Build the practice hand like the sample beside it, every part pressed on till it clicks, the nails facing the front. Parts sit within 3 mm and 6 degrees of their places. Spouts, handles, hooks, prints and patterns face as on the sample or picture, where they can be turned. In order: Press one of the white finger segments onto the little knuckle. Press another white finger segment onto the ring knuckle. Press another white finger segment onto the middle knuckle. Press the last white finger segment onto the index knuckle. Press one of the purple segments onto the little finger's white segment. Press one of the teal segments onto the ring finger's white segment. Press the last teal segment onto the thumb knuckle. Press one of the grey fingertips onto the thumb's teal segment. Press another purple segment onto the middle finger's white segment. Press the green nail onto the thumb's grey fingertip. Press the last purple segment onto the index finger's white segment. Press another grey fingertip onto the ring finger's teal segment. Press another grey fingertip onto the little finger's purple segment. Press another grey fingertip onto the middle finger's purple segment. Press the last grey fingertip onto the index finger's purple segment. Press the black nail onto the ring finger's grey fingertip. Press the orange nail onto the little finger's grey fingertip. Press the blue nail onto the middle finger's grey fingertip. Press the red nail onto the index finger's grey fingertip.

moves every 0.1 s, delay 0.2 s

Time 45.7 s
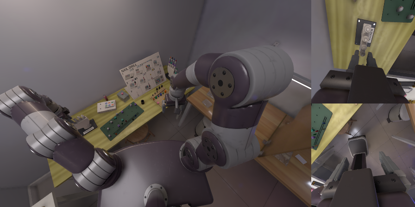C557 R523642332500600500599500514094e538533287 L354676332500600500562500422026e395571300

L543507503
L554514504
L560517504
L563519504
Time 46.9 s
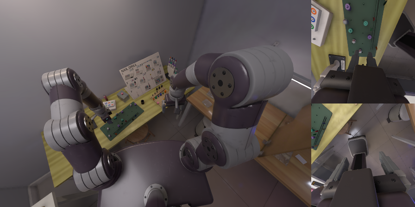C557 R523642332500600500599500514094e537533287 L419694337499600500562500421026e427572319

L506526500
L502518500
L501509499
L500504499
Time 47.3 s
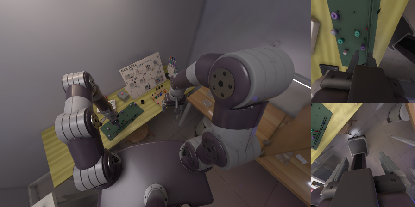C557 R523642332500600500599500514094e537534286 L424706338500600500562500422026e429581324

L500501499
hold
hold
hold
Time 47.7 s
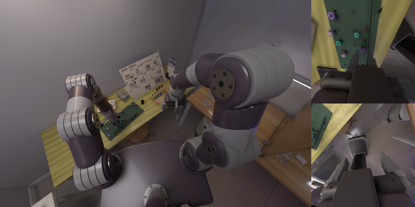C557 R523642332500600500599500514094e537534286 L424708338500600500562500421026e429582324

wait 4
L500501499
L499504499
L499510499
L499515499
L499517499
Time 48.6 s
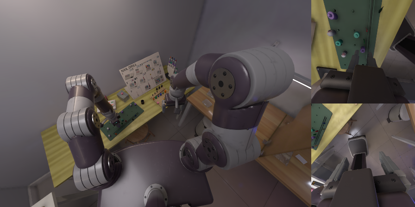C557 R523642332500600500599500514094e537534286 L424710338500600500562500422026e428584325

L500516500
L501511499
L500506499
L500502499
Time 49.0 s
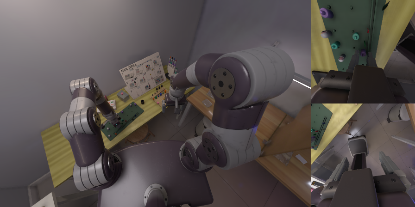C557 R523642332500600500599500514094e537534286 L424716338500600500562500421026e427591327

L500500499500500500474
hold
L501499500
hold
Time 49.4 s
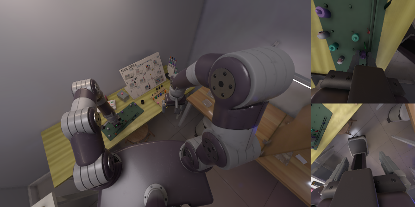C557 R523642332500600500599500514094e537534286 L424718338500600500562500421015e427592327

L500498499
L500496499
L500492499
L499484499
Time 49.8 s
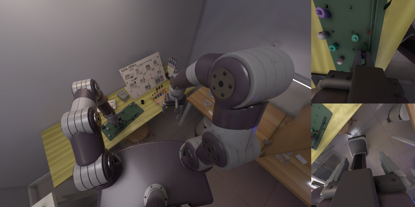C557 R523642332500600500599500514094e537534286 L424717338500600500562500421015e427591327

L496475499
L487468501
L477464502
L464463502
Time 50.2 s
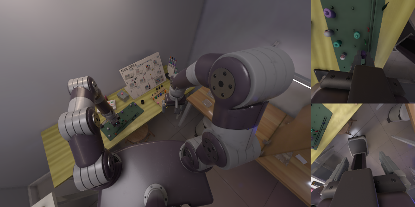C557 R523642332500600500599500514094e537534286 L422709338500600500562500421015e426582324

L455464502
L450463503
L448463504
L447463504
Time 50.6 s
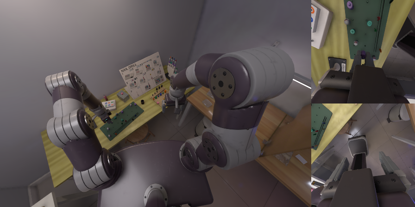C557 R523642332500600500599500514094e537534286 L406694339501600501562500421015e417570315

L448463504
L450464503
L454467503
L461473502
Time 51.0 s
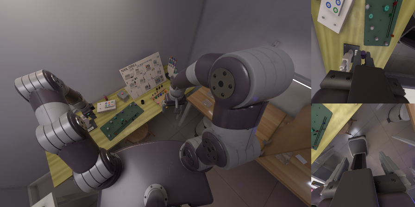C557 R523642332500600500599500514094e537534286 L384678341501600500562500421015e409565307

L471481501
L481491501
L490499501
L496504500
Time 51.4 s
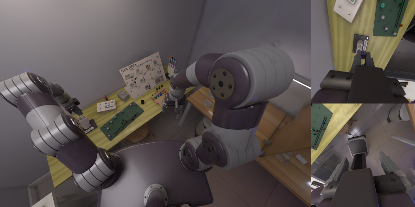C557 R523642332500600500599500514094e538534286 L369668342500600500562500421015e404565305

L499504500
hold
L501500499
hold
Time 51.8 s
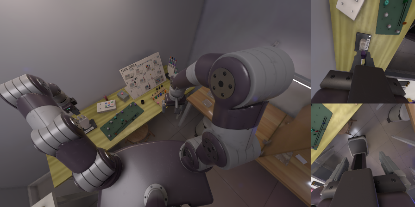C557 R523642332500600500599500514094e538534286 L366670343500600500562500421015e403567305

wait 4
L502499499
hold
hold
hold
L501501499
L501504500
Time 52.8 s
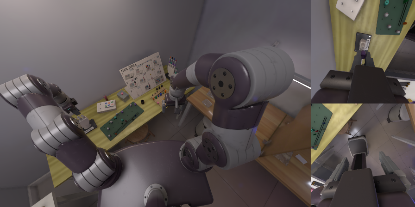C557 R523642332500600500599500514094e537534286 L367670343500600500562500421015e403567305

L501510500
L501515500
L501514499
L502512499
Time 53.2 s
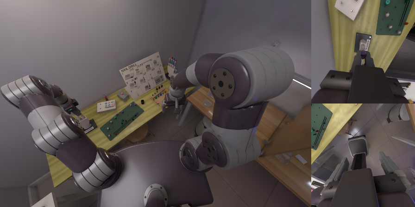C557 R523642332500600500599500514094e537534286 L367674343500600500562500421015e402570306

L502510499
L502509498
L502509498
L502511498
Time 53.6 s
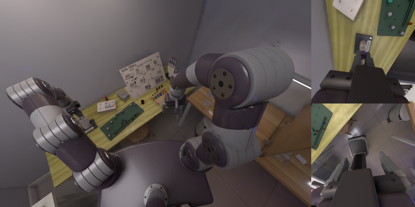C557 R523642333500600500599500514094e537534287 L366678343499600501562501421015e400572308

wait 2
L502512498
L502513498
L502514498
L502515498
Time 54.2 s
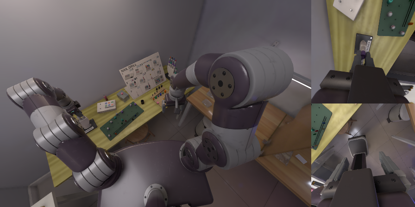C557 R523642333500600500599500514094e536534287 L366678344499600501562501421015e400572308

hold
hold
L502516498
L502517498
L503518498
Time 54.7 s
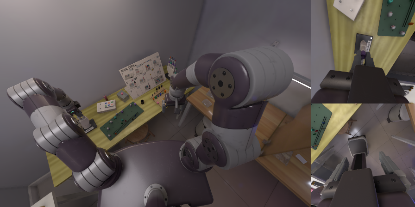C557 R522642333500600501599500514094e536534287 L365678344499600501562502421015e400573308

L503519498
hold
hold
L502513498
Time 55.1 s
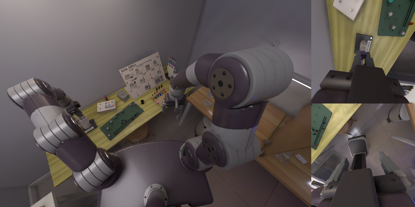C557 R522642333500600501599500514094e536534288 L365678344499600501562502421015e399573309

L502507499
L502503499
L502499499500500500510
L502498499500500500500
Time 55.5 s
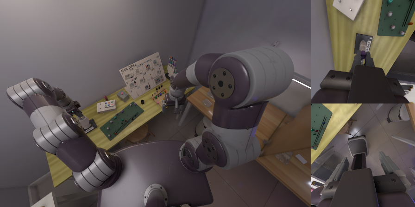C557 R523642333500600500599500514094e537534286 L366678343500600500562500421015e401572307

hold
hold
L501498499
hold
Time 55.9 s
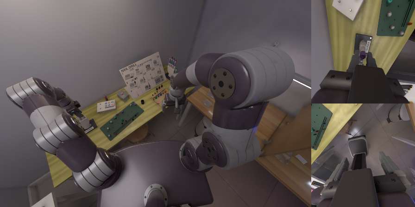C557 R523642332500600500599500514094e537534286 L367678343500600500562500421025e401572307

L501498499
L501495499
L501492499
L503486499500499500500
L506481500
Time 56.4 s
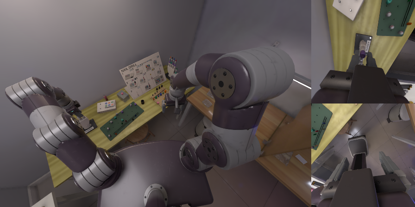C557 R523642332500600500599500514094e538534286 L367676343500600500562500421025e402571307

L513485501500498500500
L521494502500496500500
L532506503500494500500
L542517504500492500500
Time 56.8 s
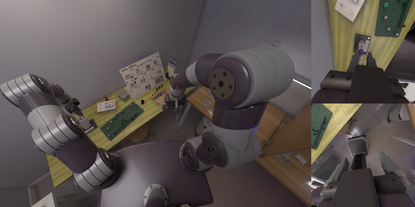C557 R523642332500600500599500514094e538534286 L372671344500600500565500424025e405566306

L550525505500490500500
L555529505500489500500
L557530506500489500500
L558530506501489499500
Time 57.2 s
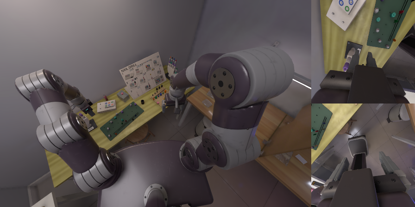C557 R523642332500600500599500514094e537534286 L392681346499600500575500434025e414567312

L558530506501489499500
L555529506500490500500
L549528505500491500500
L541526504501492499500
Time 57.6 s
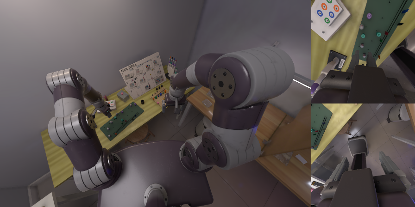C557 R523642332500600500599500514094e537534286 L416694349499600500585501447025e427574321

L528524503501494499500
L516522501
L507516500
L503509499
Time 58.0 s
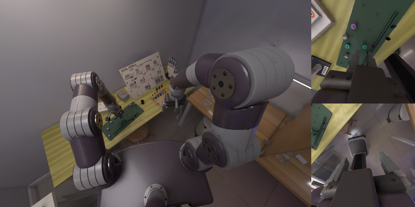C557 R523642332500600500599500514094e537534286 L428705350499600500589501454025e434583327

hold
L500500499
hold
L500499500500499500500
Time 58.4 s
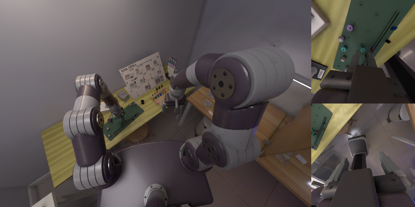C557 R523642332500600500599500514094e537534286 L429708350500600500589500454025e434585327

hold
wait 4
L499500499
hold
hold
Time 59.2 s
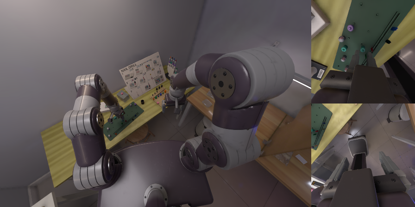C557 R523642332500600500599500514094e537534286 L429708351500600500589500455025e434585327

hold
L501501499
L500504499
L500509499
L500514500
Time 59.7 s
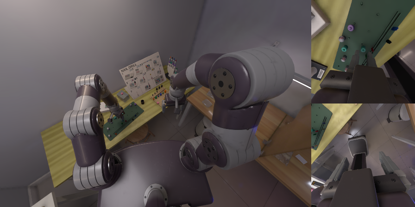C557 R523642332500600500599500514094e537534286 L429708351500600500589500455025e434586328

L500517500
L500516499
L500511499
L500505499
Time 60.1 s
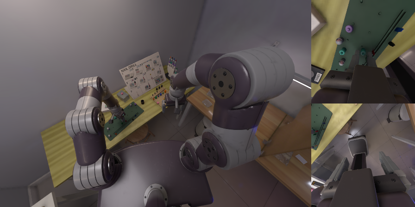C557 R523642332500600500599500514094e537534286 L429716351500600500589500455025e434592329

L500501500
L500500499501500500475
hold
hold
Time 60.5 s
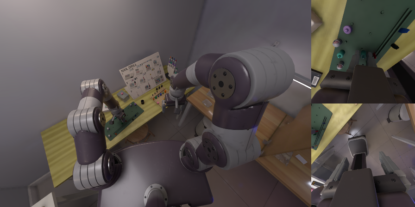C557 R523642332500600500599500514094e537534286 L429717351500600500589500455022e434594329

hold
hold
L501497499
L501493499
L499484499500501500500
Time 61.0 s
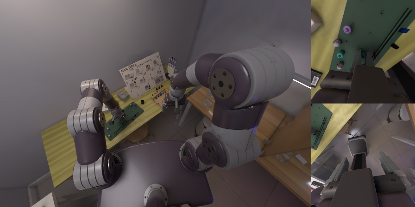C557 R523642332500600500599500514094e537534286 L429717350500600501589500455015e434593329

L495475499
L487469497499502500500
L478466495499504500500
L465465493500507500500
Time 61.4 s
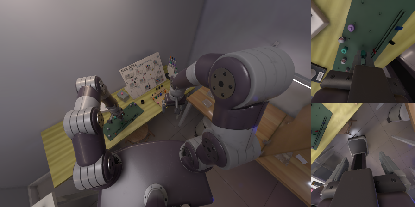C557 R523642332500600500599500514094e537534286 L426708350500600501588500453015e432585327

L455466492500508500500
L450466490499509500500
L448466489499509501500
L447465490500510501500
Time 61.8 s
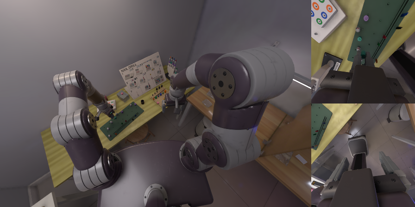C557 R523642332500600500599500514094e537534286 L409693347501600501582500443015e421573319

L447466490500510501500
L446465490499510501500
L447466490499510501500
L451468490499509500500
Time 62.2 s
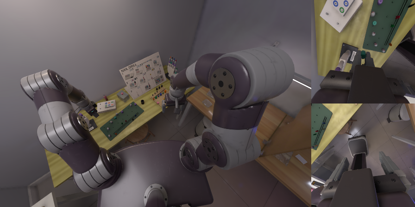C557 R523642332500600500599500514094e537534286 L383677343500600501572500431015e411566309

L455471491500508500500
L464478493500506501500
L473486494500505501500
L483496496
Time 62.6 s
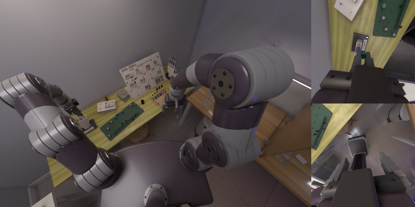C557 R523642332500600500599500514094e538534286 L366666339500600501564500423015e404564302

L492505497500502500500
L497507499
L499505499
L501503499
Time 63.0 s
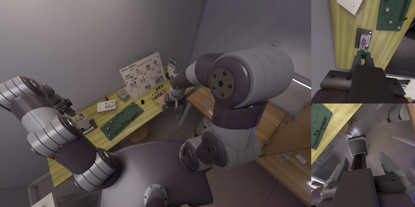C557 R523642332500600500599500514094e538534286 L362667339500600500562500421015e401566302

hold
hold
hold
hold
hold
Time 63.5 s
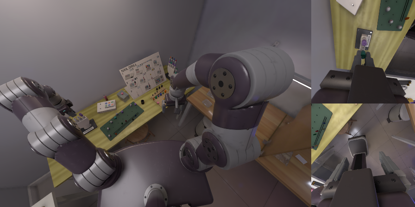C557 R523642332500600500599500514094e538534286 L362669339500600501562500422015e401567302

hold
L502498499
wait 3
L501501500
L501504500
L501509500
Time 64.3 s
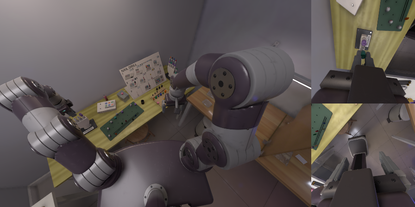C557 R523642332500600500599500514094e537534286 L362668339500600501562500422015e401567302

L501513500
L501513500500500501500
L502512500
L502510499
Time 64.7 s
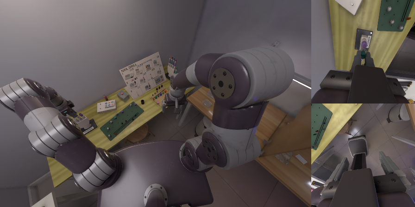C557 R523642332500600500599500514094e537534286 L362673339500600500562500422015e399570304

L502510499
L502510499
L503513499
L503515499
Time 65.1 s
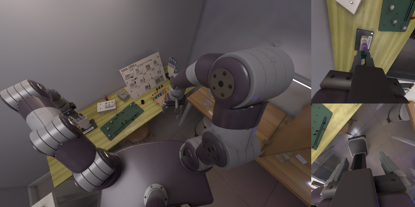C557 R523642333500600500599500514094e537534287 L361677340499600501562501422015e399572305

L503516499
L503517499
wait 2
L502511499
L502506500
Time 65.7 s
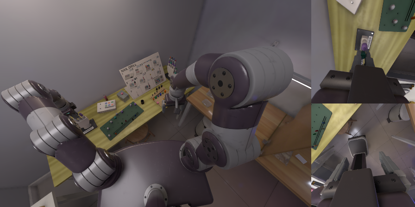C557 R522642333500600501599500514094e536534288 L361677340498600501562502422015e398572306

L502502500
L502499500500500499510
L502498500
L502497500500500500500
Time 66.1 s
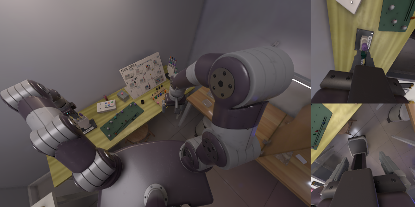C557 R523642333500600500599500514094e538534286 L362676339499600500562500422015e399572305

hold
hold
hold
L501498499
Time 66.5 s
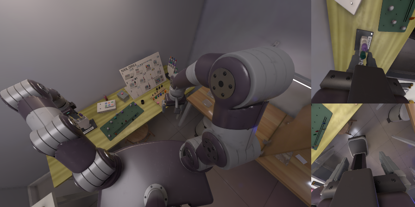C557 R523642332500600500599500514094e537533286 L362676339500600500562500422025e399571304

L501496499
L501492499
L502485499
L503479500
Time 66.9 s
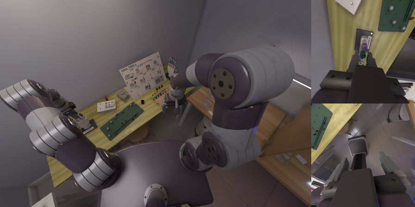C557 R523642332500600500599500514094e538534286 L362675339500600500562500422025e400570304

L508480501
L514487503
L522501506
L530513509
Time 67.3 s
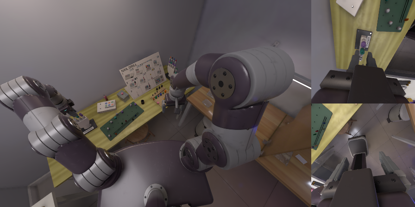C557 R523642332500600500599500514094e538534286 L365668340500600500562500422025e403565303

L539524511
L545531513
Re500501500 L549535514e516513525
L550536514
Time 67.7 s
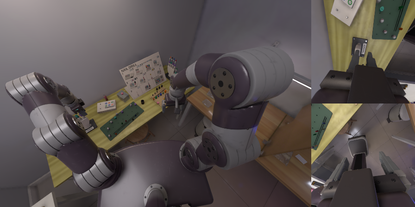C557 R523642332500600500599500514094e537534286 L380677345500600500562500422025e409568309

L550536514
L549535513
L544533512
L537530510
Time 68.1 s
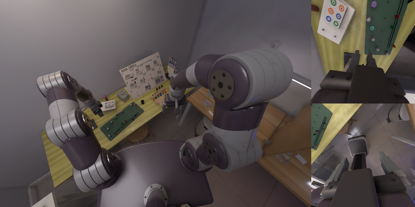C557 R523642332500600500599500514094e537534286 L401693351499600499562500422025e418576320

L525526507
L514523504
L506516502
L502509500
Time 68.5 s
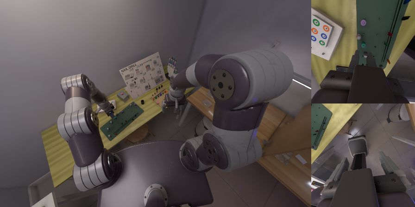C557 R523642332500600500599500514094e537534286 L412706355499600500562500422025e423586326

hold
hold
hold
hold
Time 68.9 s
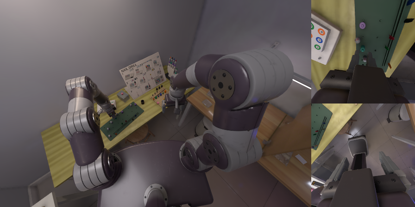C557 R523642332500600500599500514094e537534286 L413708355500600500562500422025e424588327

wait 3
L500500499
hold
L500499499
hold
L500499499
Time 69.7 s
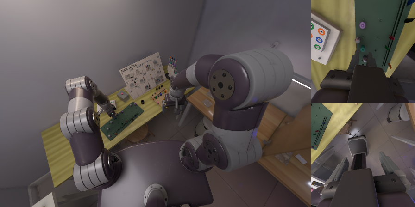C557 R523642332500600500599500514094e537534286 L413708355500600500562500422025e424588327

hold
L500501499
L500504500
L500509500
L500514500
L500517500
